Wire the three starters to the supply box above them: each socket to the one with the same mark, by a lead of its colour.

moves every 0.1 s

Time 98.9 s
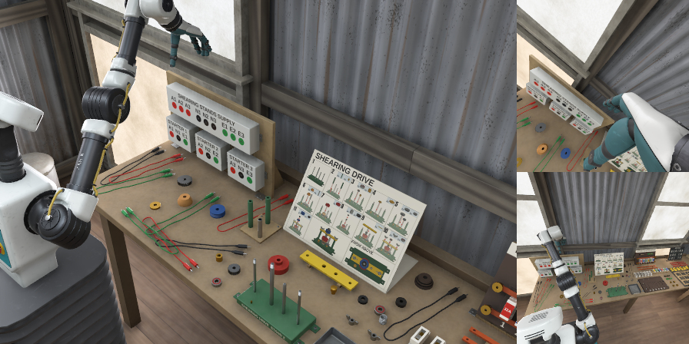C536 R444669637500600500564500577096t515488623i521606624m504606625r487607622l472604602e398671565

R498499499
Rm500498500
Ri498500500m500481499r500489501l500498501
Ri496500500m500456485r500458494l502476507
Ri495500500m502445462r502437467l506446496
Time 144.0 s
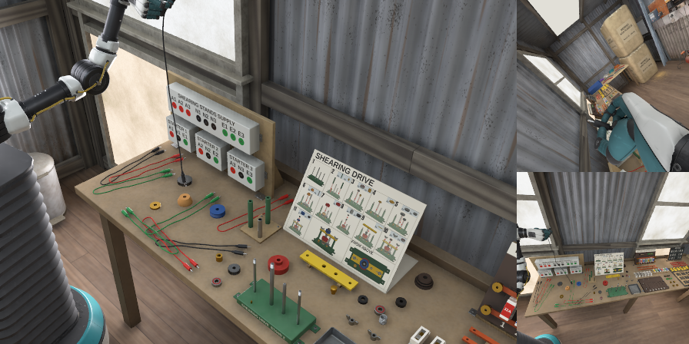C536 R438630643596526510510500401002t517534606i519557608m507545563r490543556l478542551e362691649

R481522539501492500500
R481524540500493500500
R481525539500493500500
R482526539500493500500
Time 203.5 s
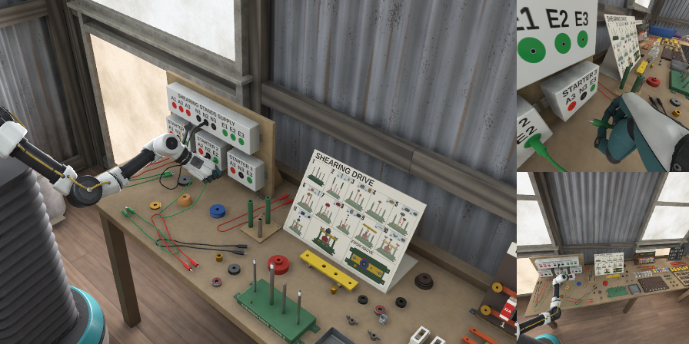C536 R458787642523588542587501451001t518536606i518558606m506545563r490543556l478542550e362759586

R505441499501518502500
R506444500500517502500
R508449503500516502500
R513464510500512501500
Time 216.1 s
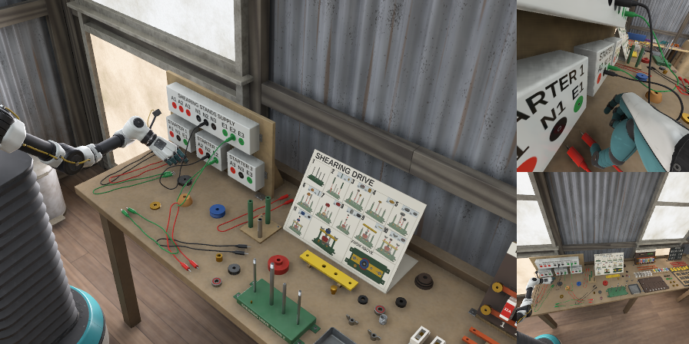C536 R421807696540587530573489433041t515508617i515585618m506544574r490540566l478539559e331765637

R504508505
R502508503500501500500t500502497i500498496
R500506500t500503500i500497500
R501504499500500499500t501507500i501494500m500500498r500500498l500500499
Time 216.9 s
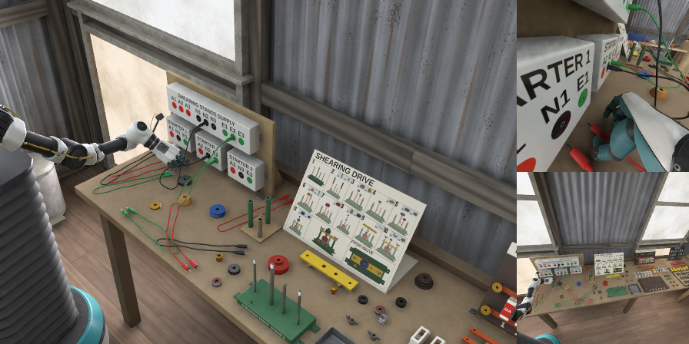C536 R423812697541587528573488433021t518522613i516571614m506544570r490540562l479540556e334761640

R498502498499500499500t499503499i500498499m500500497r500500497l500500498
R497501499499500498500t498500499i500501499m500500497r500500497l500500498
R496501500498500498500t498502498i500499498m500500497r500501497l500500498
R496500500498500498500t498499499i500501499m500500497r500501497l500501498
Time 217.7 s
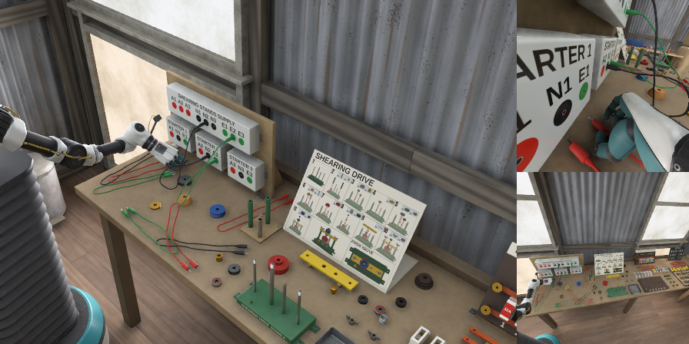C536 R422813697544586525572483433012t517528606i518565606m506544563r490541556l478541551e332761641

R497500500503500503500t501509497i501493498m500501499r499502500
R497502500506500507500t500504499i500499500r499502499
R498503500508500509500t500504500i500497500
R498505500508500509500t500504499i500496500
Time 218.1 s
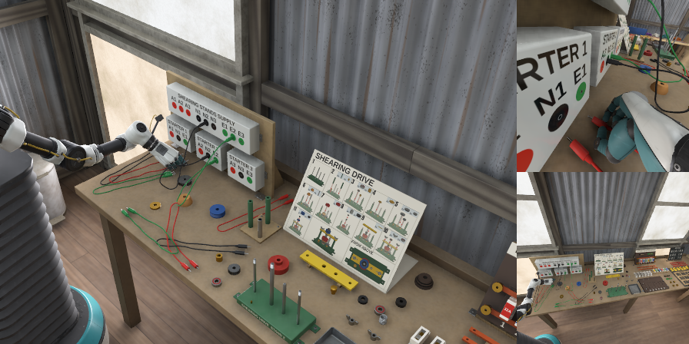C536 R421814697538587532573493432003t518535604i519560605m506545562r490543555l478542550e333762639

R498503500505500505500t500505499i500495500
R498500500502500502500t500502500i501496500
Rt500501501i500498501
Rt500501500i501497499m500500501r500500501l500500501
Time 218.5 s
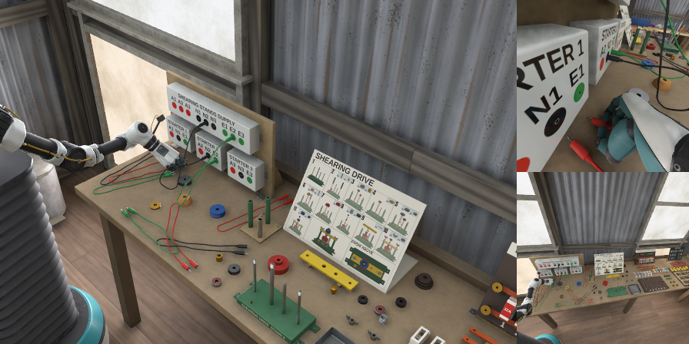C536 R421814698534587536573500432002t518536605i519559606m506545562r490543555l478542550e333763638

R499501500t500504499i501494498m500500502
Rt500506497i501492496m500500501
Rt500507498i501491497
hold
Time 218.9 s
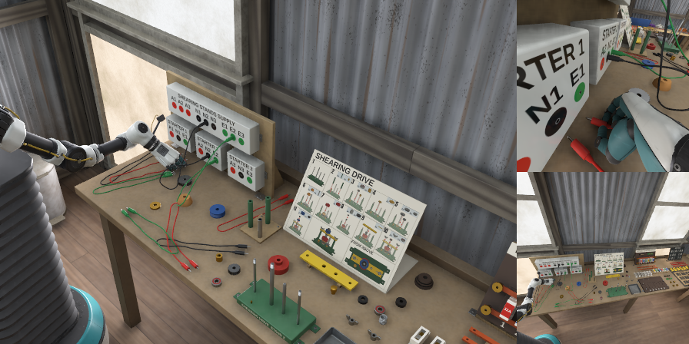C536 R421814698534587536573500432001t518536604i518559606m506545563r490543556l478542551e333763639

Rt501508497r500500499
hold
hold
R496491497
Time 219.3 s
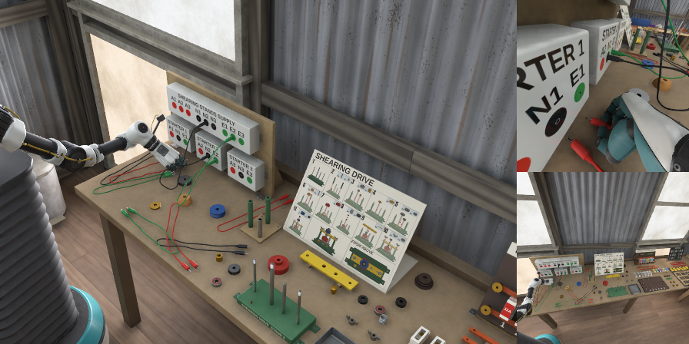C536 R421814698533587536573500432001t518536605i518559607m506545563r490543556l478542551e333763639

R494479493
R493469489t500506498i501493496m500500499l501500499
R493466484t500503499i501496497
R494466475499500499500t500504499i501495497
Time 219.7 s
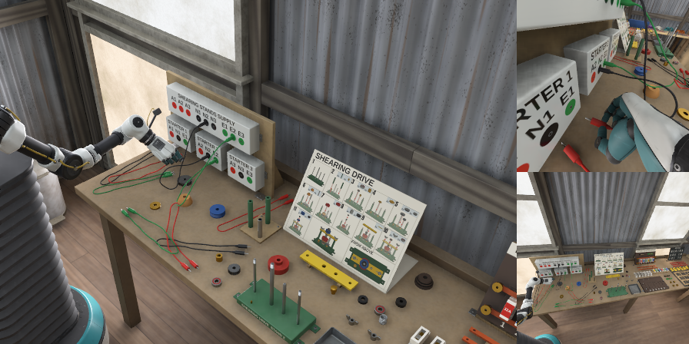C536 R419805694533587536573500432001t518536605i518558607m506545563r490543556l478542551e330767634

R499467467497500497500t500506497i501494496
R512475462494501493500t501507497i502493496
R524484465491502489500t501508496i502492495
R532492479491502490500
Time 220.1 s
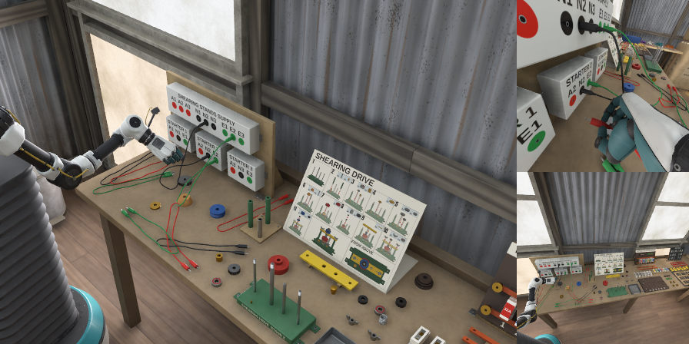C536 R423795680541586529572489432001t518536605i519558607m506545562r490543556l478542550e331772625

R533496496493501492500t500505498i500494497
R528498509t500502499i500497498
R519500514t500503499i500496498
R509499510t501504498i501495497
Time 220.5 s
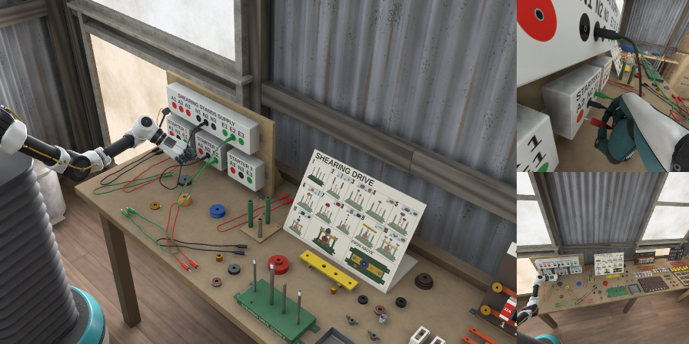C536 R436795681547585523570479432002t517536606i518558607m506545562r490543556l478542550e338766629

R502498504
Rt501506498i501494497
hold
hold
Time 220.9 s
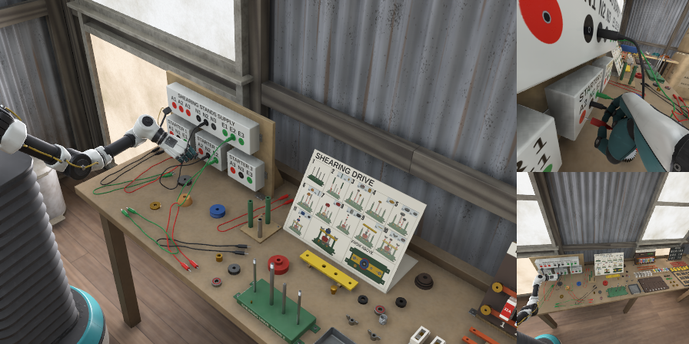C536 R436795682547585523570480432001t518536606i518559607m506545562r490543556l478542550e339765630

R499498500t500503499i501495497
hold
R500497500
hold
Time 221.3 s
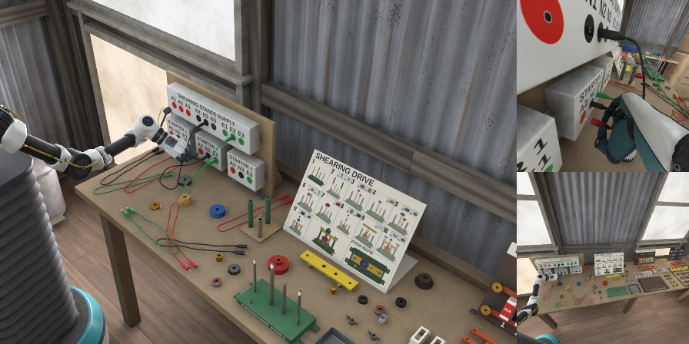C536 R436795682547585523570480432001t518536606i518558607m506545562r490543556l478542550e339765630

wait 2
R499498500499500500500
R499497500498499500500
R500497501
R500497501
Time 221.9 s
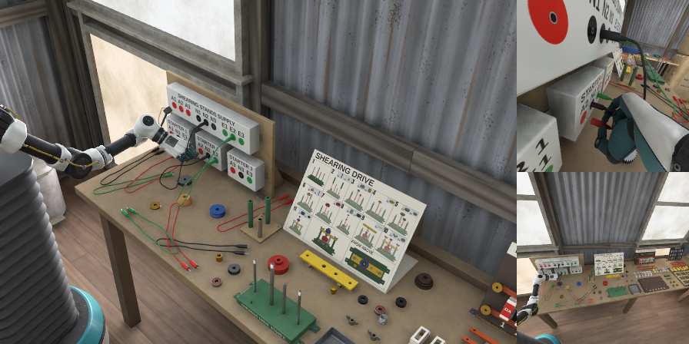C536 R437795682547586522571479433001t518536606i518558607m506545562r490543556l478542550e340764631

R501497502
R501497502
R501497502
R500497502
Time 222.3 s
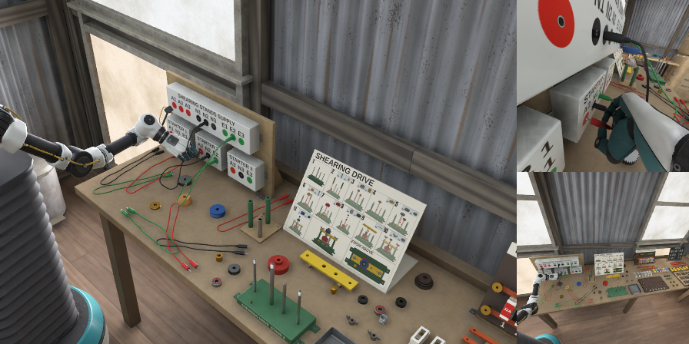C536 R438794683547586522571479433001t517536606i518558607m506545562r490543556l478542550e340763632

hold
hold
Rt501504499
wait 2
R500498501t501509496i502491494m500500502r500500501l500499501
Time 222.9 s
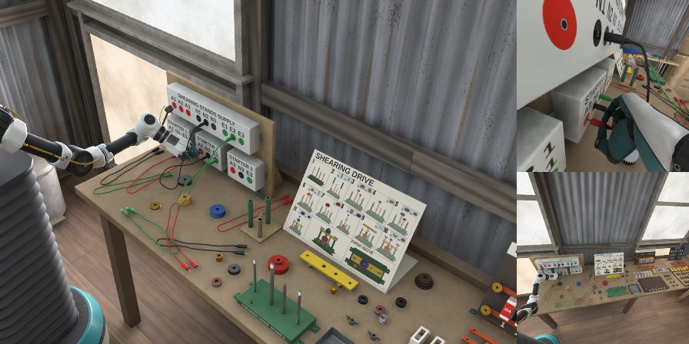C536 R438794683547585522571478433002t517536606i518558607m506545562r490543556l478542550e340763632

R501498502t502515492i503485491r500500502
R502498503t503521487i504480486r500500501
R502498505t504523485i505478484m500500499
R502497506t504524484i505477482r500500499l501501500
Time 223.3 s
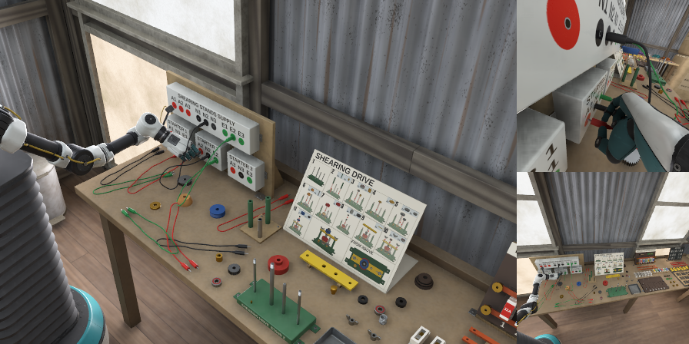C536 R438794684547585522571479433001t517536606i519559607m506545564r490543557l478541551e341762633

R501498506
R502497506
R502497507
R503497508
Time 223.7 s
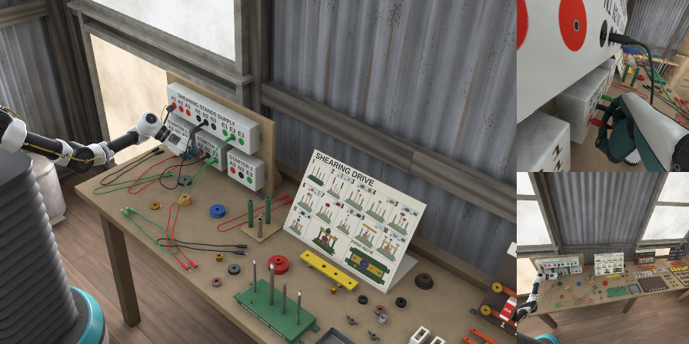C536 R439794685547586522571478432000t517537606i518559607m506545563r490543556l478542551e342760635

R503497509
R503497510
R503497511
Rt506523484i506477483
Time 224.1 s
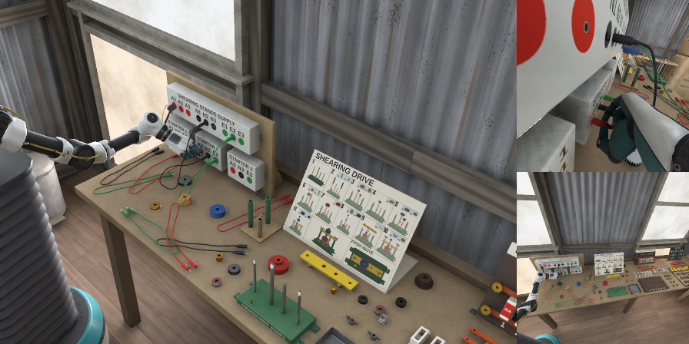C536 R440794686547586522570478432000t515538605i518559608m506545563r490543556l478542551e342759636

hold
hold
hold
R499498503t506520487i505479486l500500499
R499498500t505516490i504482488
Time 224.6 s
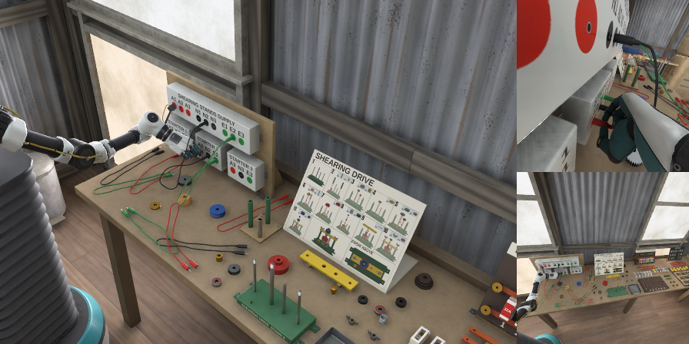C536 R440794686547586522570478432000t515538605i518559608m506545563r490543556l478542551e342759636

R498498499t504514492i503484490
R498498499t503510494i502488493
Rt500504498i500496498
R497498499t499499500i499501500
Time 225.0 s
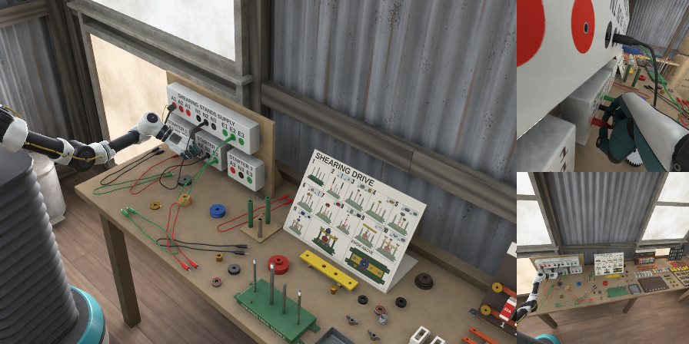C536 R440794686547585522571478433000t516537605i518559608m506545563r490543556l478542550e342760635

R490497491t500497500i500503500
R480496482t500499500i500501500
R470494474t500497500i500502500
R464491476501500501500t500494501i499505500m500499504r500498502l500500502
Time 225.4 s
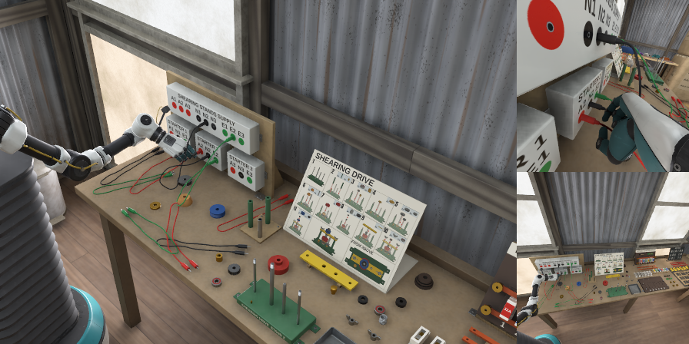C536 R433793680547585522571479433003t515535605i518562609m506545563r490543556l478542550e337767628

R467494492502499503500t501493501m500498507r500498506l500499503
R472498511503499504500t502495501i500503499m500498508r500500505l501498506
R476501522504499504500i500500499m500500506r500499503l500499503
R477502524504499504500m500501504r500500502l501498503
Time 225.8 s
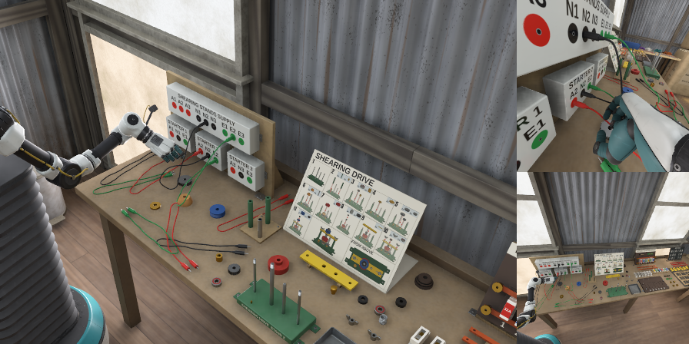C536 R421792681543587527573485433011t517529606i517566608m506543571r490541561l478540555e330771627

R477502525504498504500r500500502l501498503
R477502525504498504500m500500502r500500502
R478502525504498504500r500500502l500500502
R479504525504498504500r500500502
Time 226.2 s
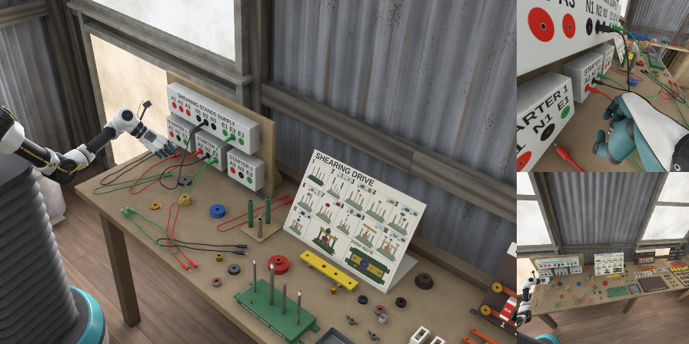C536 R412794692537587532575493434011t517529606i517566608m506544574r490541564l479538558e324770633

R484515528504499504500r500500502l500501501
R489526528504499504500
R496530522r500499501
R502526513501499501500
